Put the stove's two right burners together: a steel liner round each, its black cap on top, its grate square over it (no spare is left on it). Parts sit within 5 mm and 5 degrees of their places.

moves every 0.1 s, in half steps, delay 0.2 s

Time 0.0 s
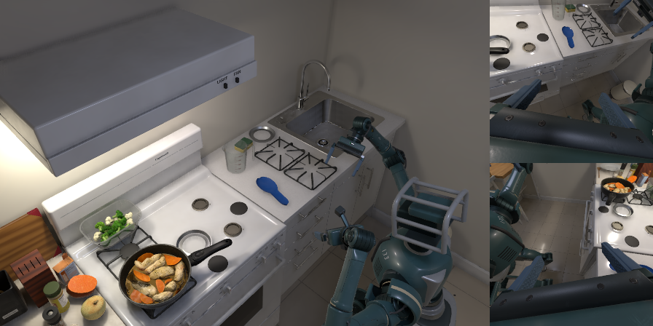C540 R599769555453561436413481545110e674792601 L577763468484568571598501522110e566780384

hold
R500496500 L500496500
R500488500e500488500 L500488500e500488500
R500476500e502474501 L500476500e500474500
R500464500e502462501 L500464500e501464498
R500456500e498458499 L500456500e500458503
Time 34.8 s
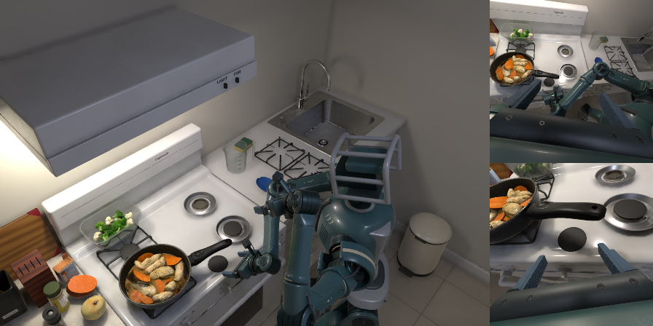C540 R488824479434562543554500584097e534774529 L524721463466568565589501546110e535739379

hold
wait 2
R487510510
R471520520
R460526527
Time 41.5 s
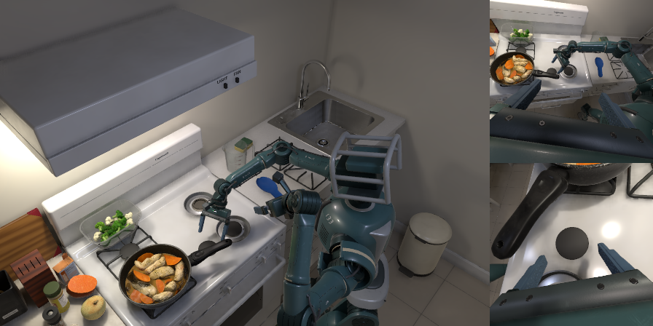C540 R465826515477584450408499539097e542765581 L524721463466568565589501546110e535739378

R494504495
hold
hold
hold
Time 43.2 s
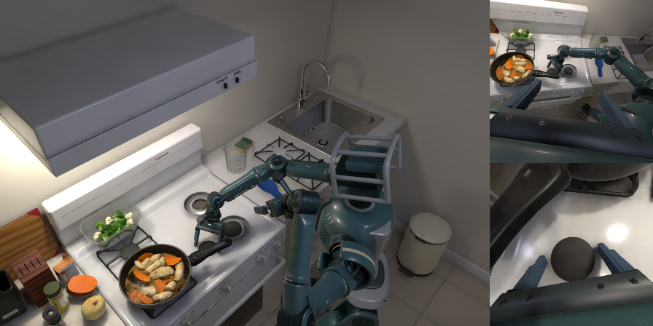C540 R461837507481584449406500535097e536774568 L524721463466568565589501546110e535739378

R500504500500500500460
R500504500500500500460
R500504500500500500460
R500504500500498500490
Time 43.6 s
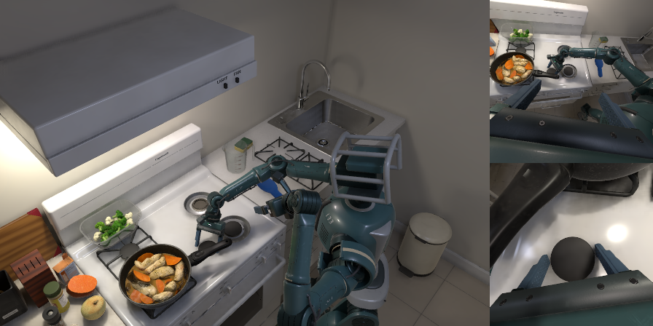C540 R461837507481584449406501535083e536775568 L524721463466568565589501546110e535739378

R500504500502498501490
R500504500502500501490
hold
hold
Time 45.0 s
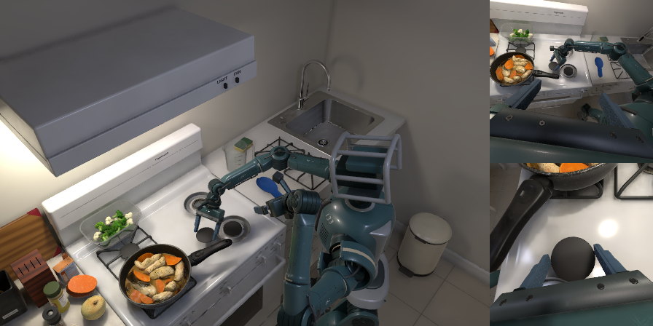C540 R458826519473584453413500549082e539767575 L524721463466568565589501546110e535739378

R479492583500538500500
R479492583499538502500
R482494583500536500500e514484521
R482496580500536500500e513482516
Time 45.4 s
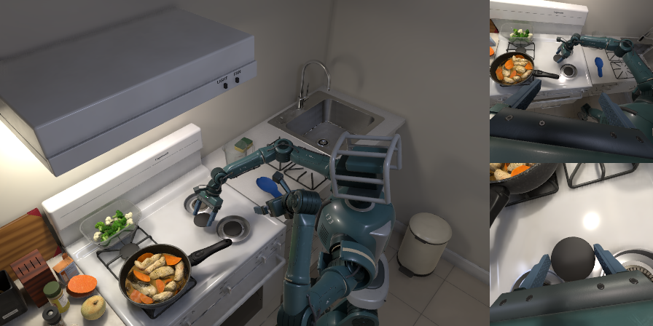C540 R453824538461584462431500572082e543764584 L524721463466568565589501546110e535739378

R481500585500538500500
R481502590500536500500
R482504586502532501500
R485506573502526501500
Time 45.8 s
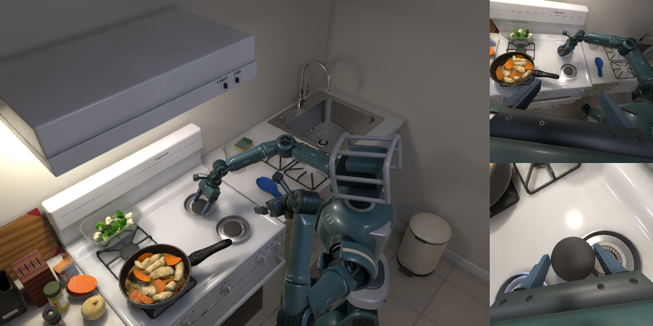C540 R448823557452584475454501589082e546761588 L524721463466568565589501546110e535739378

R489504552500520500500
R493502531500512500500
R496502515500506500500
R499500507
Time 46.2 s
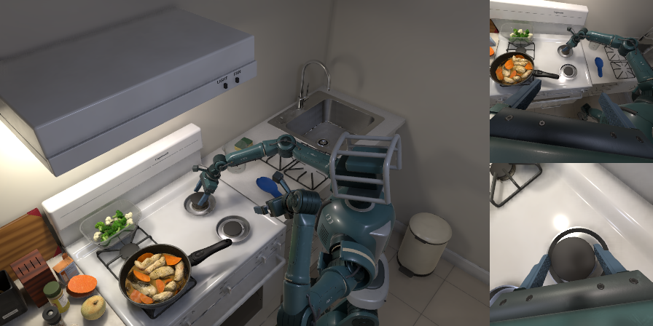C540 R445824571448584484471501596082e547762589 L524721463466568565589501546110e535739378

R500498503500502500500
hold
hold
hold
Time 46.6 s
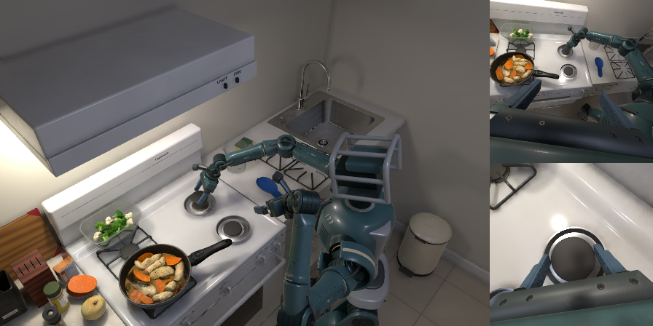C540 R445825572448584485473501596082e547762589 L524721463466568565589501546110e535739378

hold
R501518498
R501536498
R501540498
R500532500
R500524500
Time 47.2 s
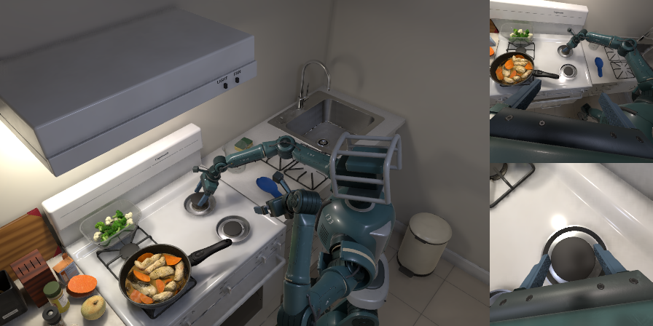C540 R445829572448584485473501596082e546764589 L524721463466568565589501546110e535739378

R501518498
R500510500
R500506500
R500506500
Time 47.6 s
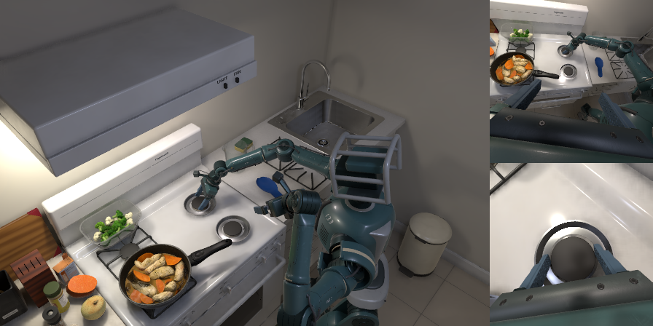C540 R445834572448584485473501596082e546767588 L524721463466568565589501546110e535739378

R500506500500500500515
hold
hold
hold
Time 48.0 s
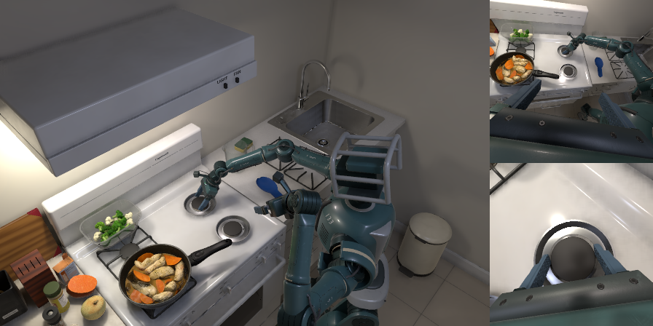C540 R445835572448584485473501596083e546768588 L524721463466568565589501546110e535739378

hold
hold
hold
R502478501
R506458502500500500460
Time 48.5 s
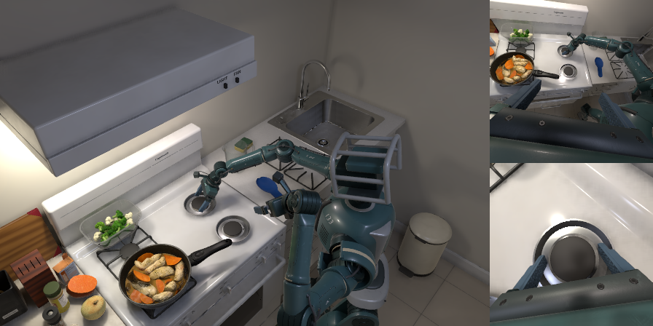C540 R445835572448584485473501596097e546768588 L524721463466568565589501546110e535739378

R527458511501504498460
R551468520500512497460
R573474530498516496460e555440552
R592480538498520496461e571450562
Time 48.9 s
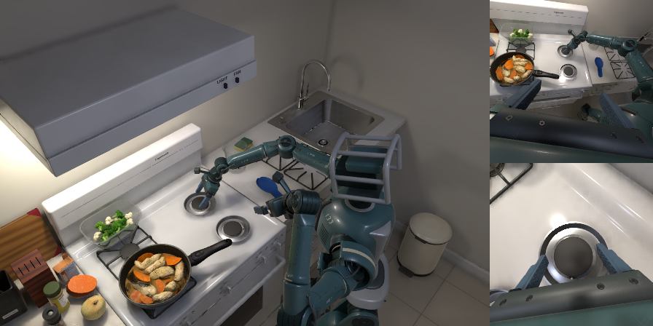C540 R448829573448584486474500597088e548763591 L524721463466568565589501546110e535739378

R598484541498520496500e580470564
R600486539498520496500e585484560
R600486539499518494500e587496555
R602488539498516493500e594510552
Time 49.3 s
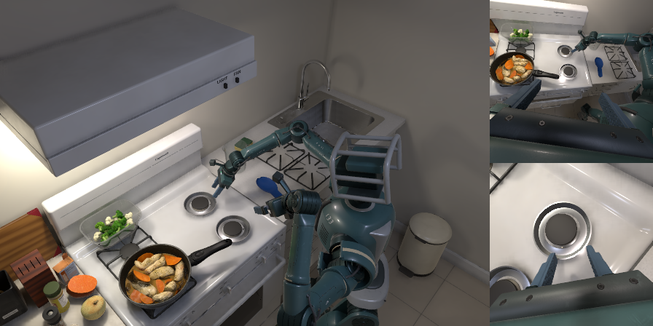C540 R466823581448585493488502599052e564752605 L524721463466568565589501546110e535739378

R601490540498520493500e595518545
R601492543499524494500
R600494542499524494500
R603494541498524493500
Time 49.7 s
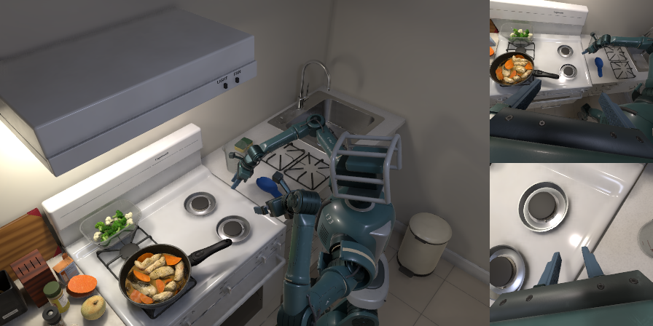C540 R489820590450587499503503600040e584754616 L524721463466568565589500546110e535739378

R601494540498524493500
R600496542498522493500
R600496542498522493500
R603498541501524493500
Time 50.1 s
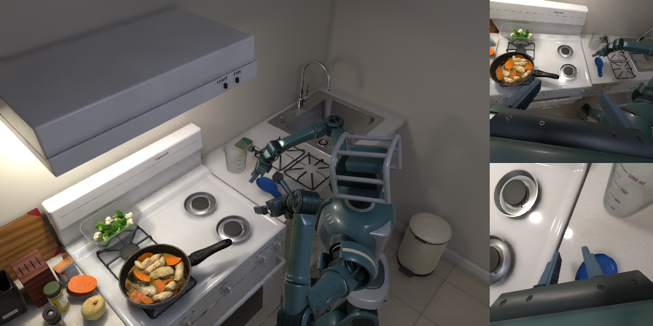C540 R511818599454588507522503598040e606759621 L524721463466568565589501546110e535739378

R604498543501526493500
R601500543498526493500
R604502543498524493500
R603502541498520493500
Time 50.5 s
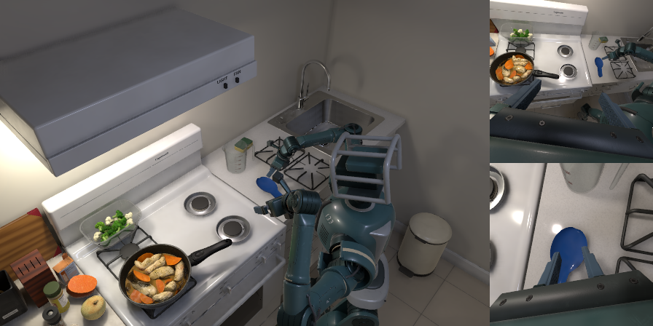C540 R533817608459590515539503592040e628771620 L524721463466568565589500546110e535739378

R604504543499518494500
R604504543499518494500e580546441
R604506543499518494500e571542437
R600506539499518494500e563534438
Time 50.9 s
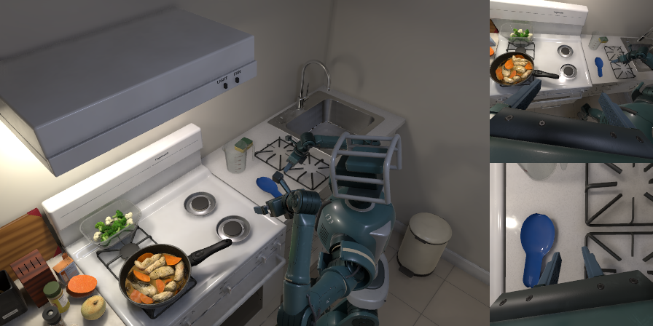C540 R556817617465592520554502584040e649783610 L524721463466568565589500546110e535739378

R592508536499518494500e552526442
R577508531498516496500e539516452
R554506523498510496500e525508469
R531502512500506497500
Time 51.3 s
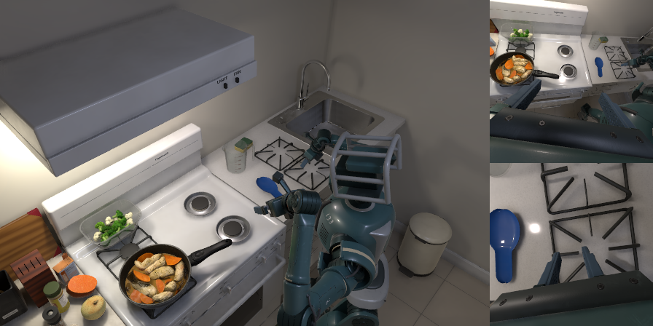C540 R578818626471593524565501576040e663791596 L524721463466568565589501546110e535739378

R518500507501504498500
R509500505
R503502503
hold
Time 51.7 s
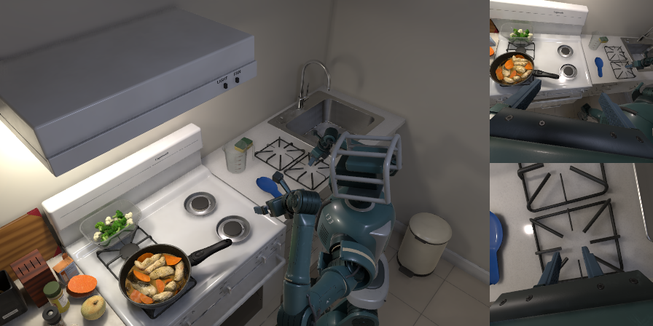C540 R586819629474593525570500572040e667792591 L524721463466568565589501546110e535739378

hold
hold
hold
R499520507500502500500
R496538515
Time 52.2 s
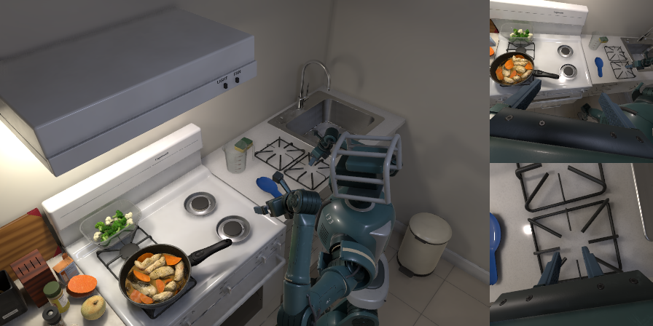C540 R587819630474593525570500572040e667792590 L524721463466568565589501546110e535739378

R495542516e497506500
R493538512e493508502
R492530509500500500500
R493522505
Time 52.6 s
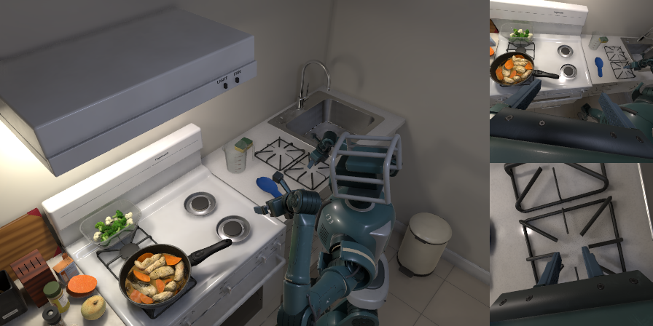C540 R586827632475593525570500571040e667793590 L524721463466568565589501546110e535739378

R496514505
R499508502
R499504502
R500502500500500500519
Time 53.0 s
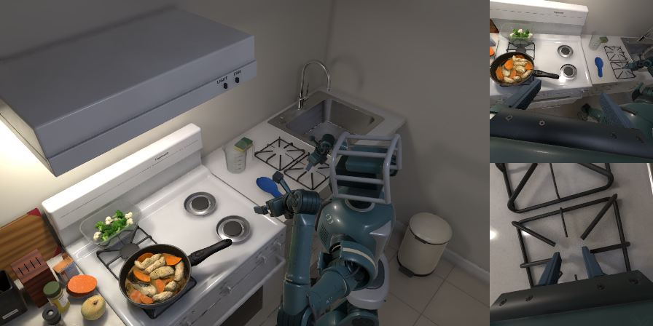C540 R584831634475593525570500571040e667793591 L524721463466568565589501546110e535739378

hold
R500500500
hold
hold
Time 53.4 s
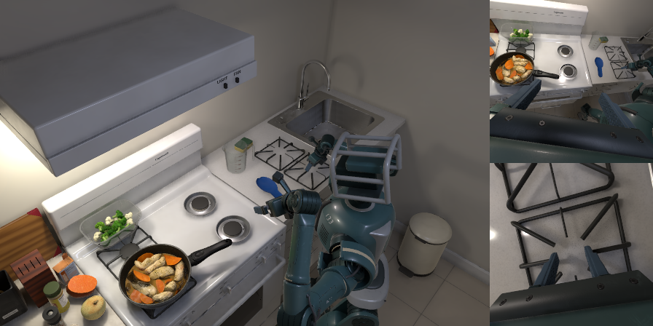C540 R584832633474593525570500571052e667793591 L524721463466568565589501546110e535739378

hold
R500478500
R497452497e491496511
R482438488e482494522
R466440472e477486532
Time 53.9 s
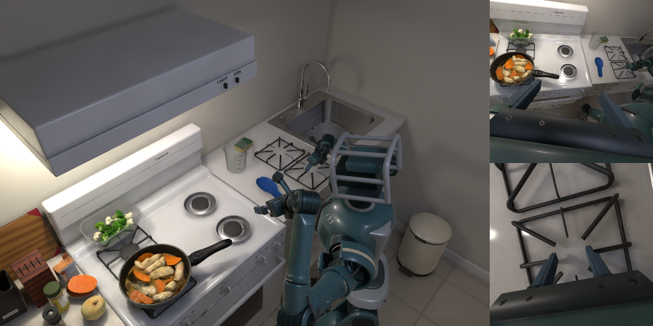C540 R585830634475594525570500571053e667793591 L524721463466569565589501546110e535739378

R442456454500500500500e462480547
R425472437e449476557
R420482430e440470559
R420484428e427458562
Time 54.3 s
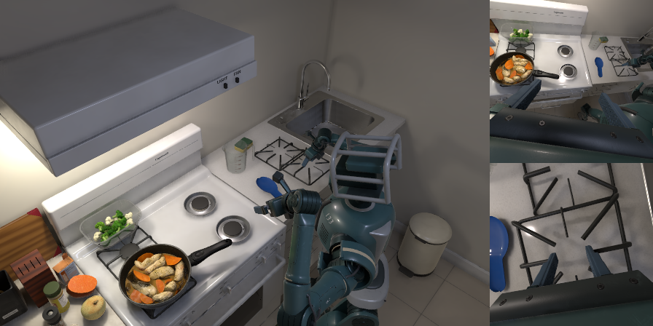C540 R577819627475594525570500571053e661790598 L524721463466568565589501546110e535739378

R419488425e417448562
R422494425500500500500e405442557
R425496424
R426498420
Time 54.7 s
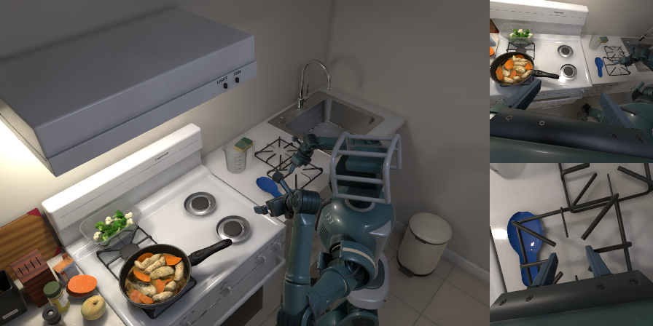C540 R559817611475594525570500571053e645781612 L524721463466569564589501546110e535739378

R426500420502498501500
R426502420
R425502421500500500500e363430495
R423504420e361438481
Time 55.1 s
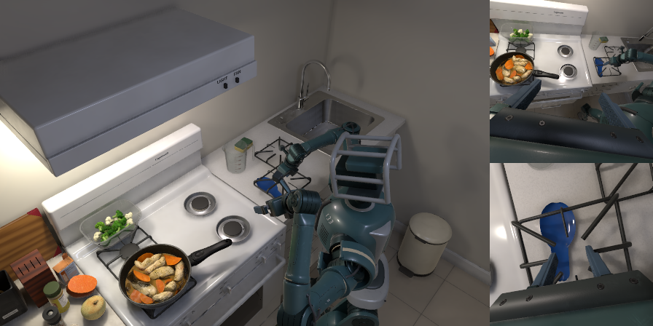C540 R542817594475593525570500571053e619766621 L524721463466569564589501546110e535739378

R425502421502500501500e370456470
R426504420e376468457
R425504421e385474446
R421502419
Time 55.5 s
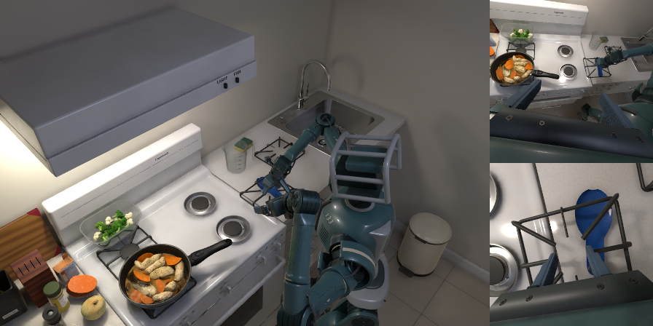C540 R526819576475594525571500571053e589753617 L524721463466569564589501546110e535739378

R423500423
R423502423
R423502423
R422502425500500503500
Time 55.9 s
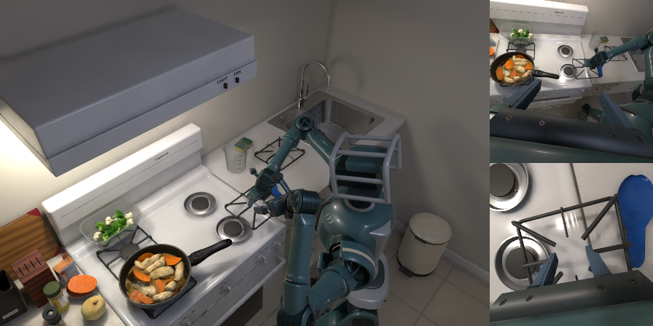C540 R509821558476594525571500571053e564750604 L524721463466569564589501546110e535739378

R429500432e439502426
R440498444
R457496461
R472496477
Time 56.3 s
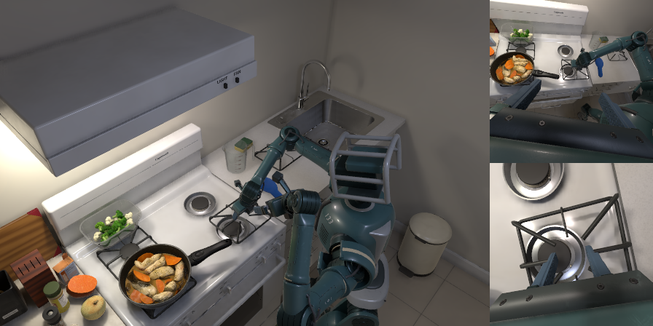C540 R493823541475594525571500571053e548751588 L524721463466569564589501546110e535739378

R485496490
R492496494
hold
hold
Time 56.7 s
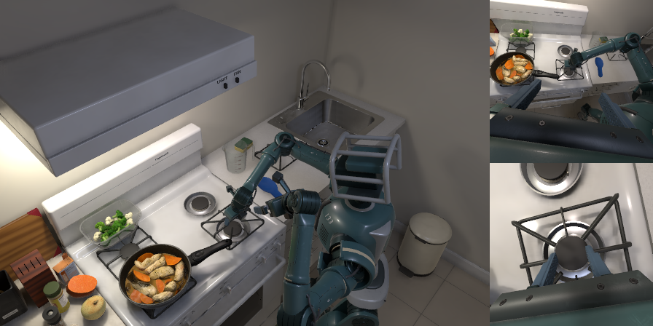C540 R486823535475594525571500571053e543752580 L524721463466569565589501546110e535739378

hold
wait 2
R502510501
R503526503
R504530501
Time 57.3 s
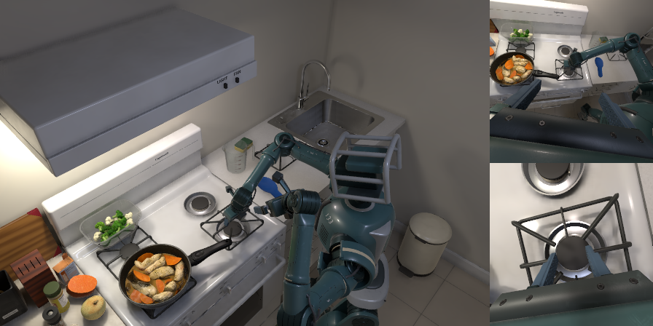C540 R486823534475594525571500571053e543752580 L524721463466568565589501546110e535739378

R503524500
R501520498502498501500
R500516500
R500510500
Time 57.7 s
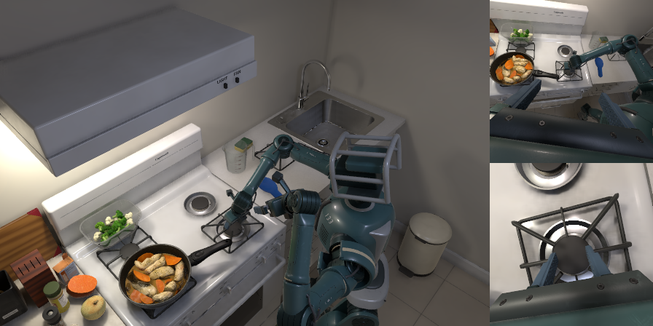C540 R486830535475594525571500571053e542756580 L524721463466569565589501546110e535739378

hold
R503502500
hold
hold
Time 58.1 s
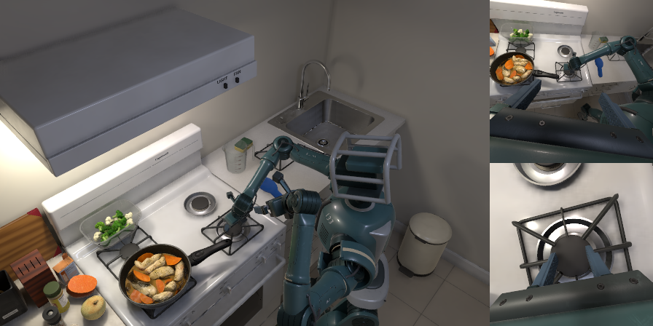C540 R486833535474593524570501571053e542757580 L524721463466568565589501546110e535739378

R502500501501500498490
R502500501501500498490
R500500500501500498490
R500500500501500498497
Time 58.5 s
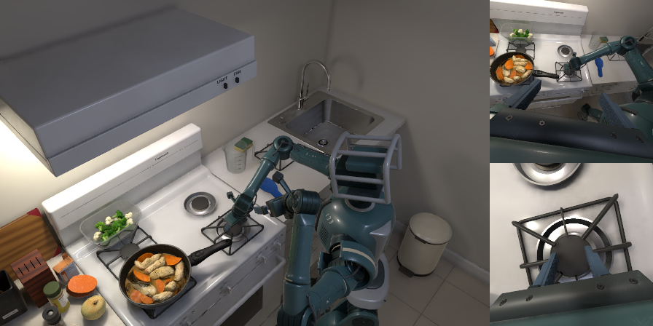C540 R486833535474593524570501571046e542757580 L524721463466568565589501546110e535739378

hold
hold
R507480495
R512460494
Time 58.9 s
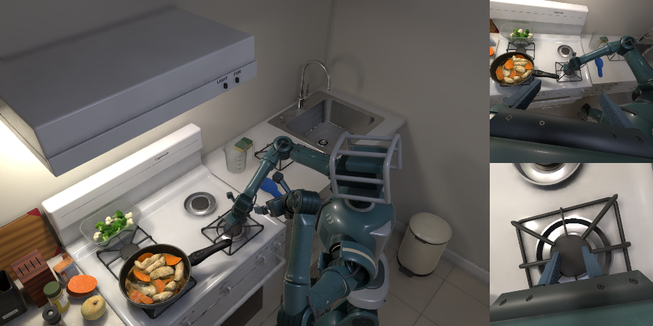C540 R486833535474593525570500571040e542757580 L524721463466568565589501546110e535739378

R518458512
R527468537
R535474564
R542478585502500501500e557476569
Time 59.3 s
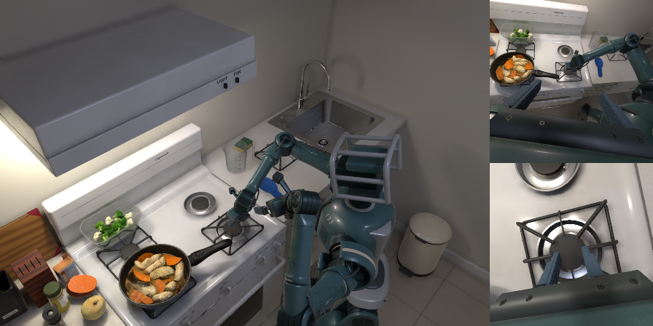C540 R490825536474593525570500571040e544754582 L524721462466568565589501546110e535739378

R544482595
R543484593
R543486596
R545488598
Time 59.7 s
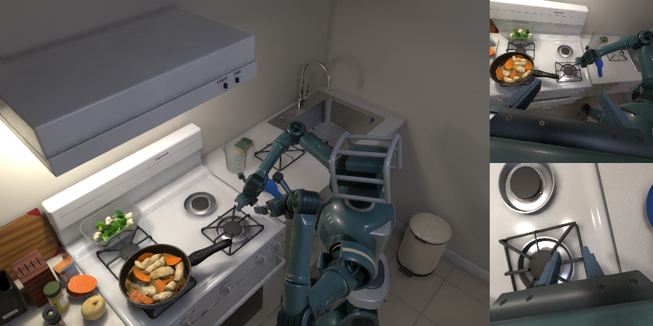C540 R499821555473593526570501571040e556749597 L524721463466568565589501546110e535739378

R546490596502500501500
R544492595e590506547
R543492596503500500500
R544492595503500500500
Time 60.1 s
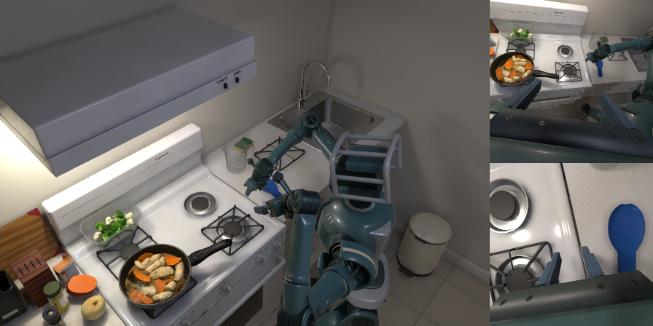C540 R508818577472592526570501571040e575751611 L524721463466568565589500546110e535739378

R544494595502500501500
R545496598
R543498596502500501500
R543496596503500503500
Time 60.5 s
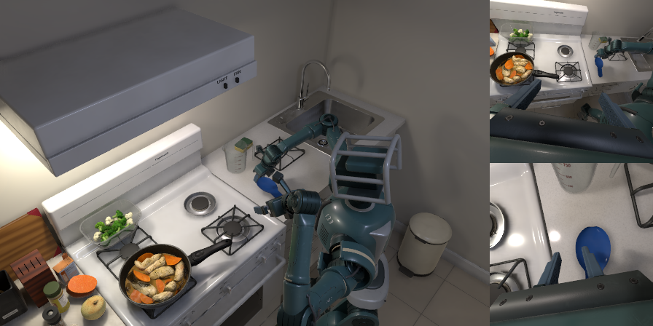C540 R518816598472592527570500572040e596756620 L524721463466568565589501546110e535739378

R543498596
R544500595502500501500
R545502598
R545502598502500501500
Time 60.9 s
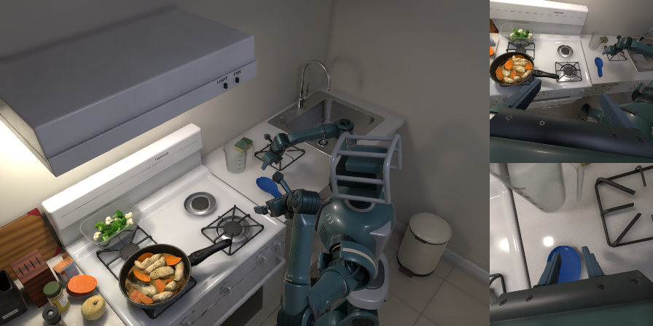C540 R528816620470591528570500572040e615764621 L524721463466568565589501546110e535739378

R543504596
R543504596503502503500
R544506595
R544506595e523518490
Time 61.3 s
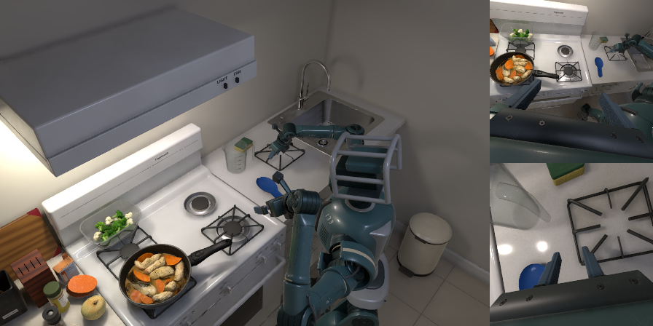C540 R537816642469591529570501572040e628770620 L524721463466568565589501546110e535739378

R539508585503500500500e515516494
R532506572e508510496
R524506550502500501500
R513504531
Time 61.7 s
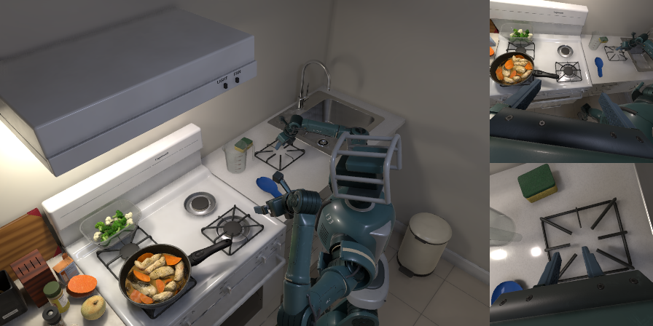C540 R546818662469590531570500571040e633774618 L524721463466568565589501546110e535739378

R507500516
R502500507
R500500503
hold
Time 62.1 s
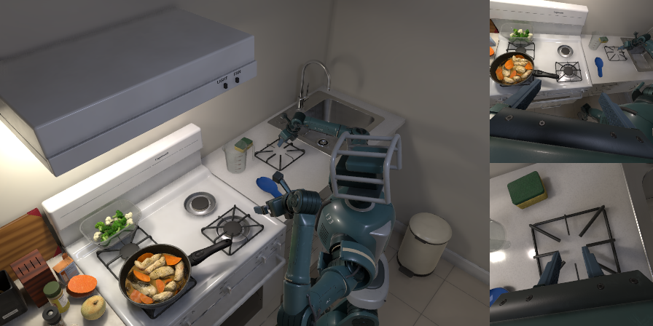C540 R549818668468590531570500571040e634774618 L524721463466568565589501546110e535739378

R500500500
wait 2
R497522500
R494542501500498500500
R490546502
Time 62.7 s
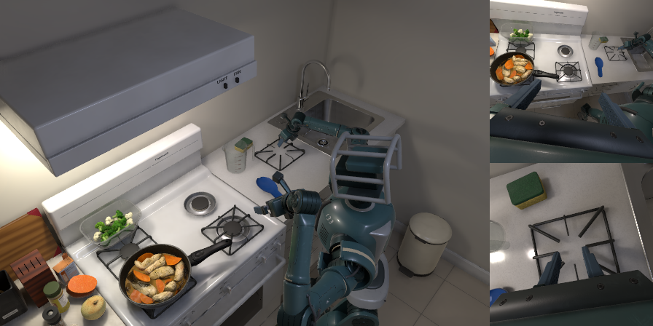C540 R549819668468590531570500571040e634774618 L524721463466568565589501546110e535739378

R489540507
R492532509501500498500
R494522508
R496514505
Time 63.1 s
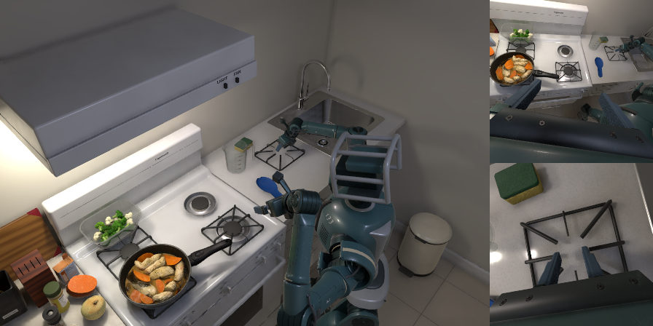C540 R547828669468590531569500572040e632773618 L524721463466568565589501546110e535739378

R496508502
hold
R500500500500500500518
hold
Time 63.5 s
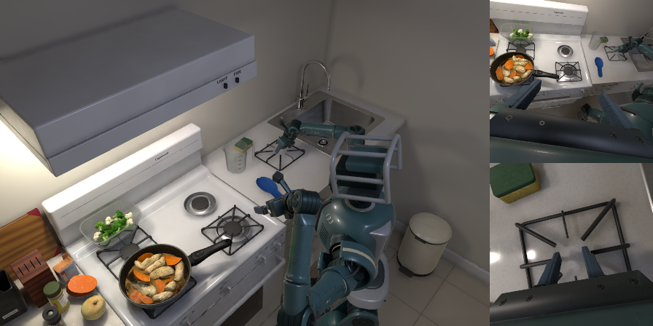C540 R546831670469590531569499572040e630772619 L524721463466568565589501546110e535739378

R500502500
hold
hold
hold
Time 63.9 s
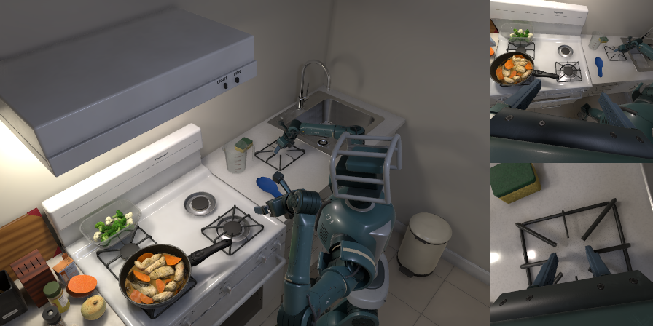C540 R546831670469590531569500572053e630772619 L524721463466568565589501546110e535739378

R502480501
R501456498
R504438483
R514440463
R529460439499500502500
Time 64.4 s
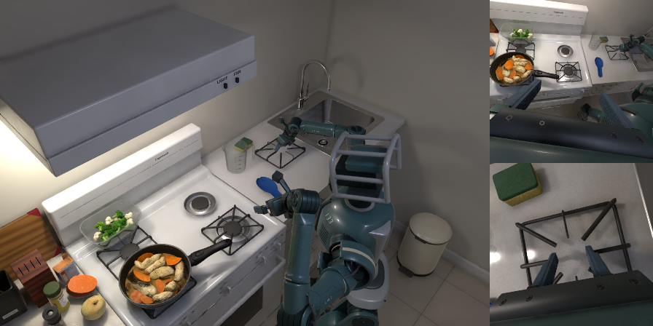C540 R547826670469590531569499572053e630772619 L524721463466569564589501546110e535739378

R536476416
R526486408
R504486403
R478486403
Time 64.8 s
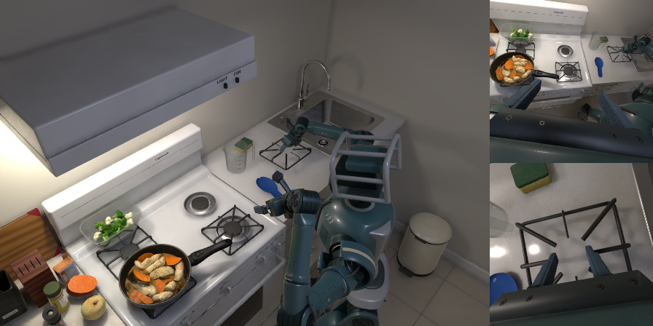C540 R553819655469590531570500572053e640777615 L524721463466569564589501546110e535739378

R458484405e474490513
R447486406e452482521
R439486410500500500500
R435488415
